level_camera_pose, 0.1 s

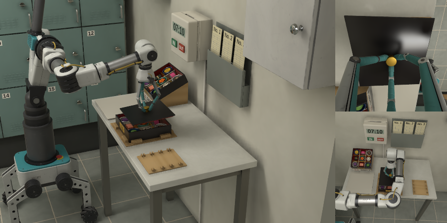R -99 940 2018, 1 100 -1, -99 1 13, 15, tips 0 -14 198, 12 7 199, -11 7 199. Base. Camera 1047, 0 43 90, 100 0 0
R475735754501600499401501513015t500500500i500500500m500500500 B500500500

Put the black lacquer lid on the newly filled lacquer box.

R470739753500600500401500513042t500529488i459476475m539476476
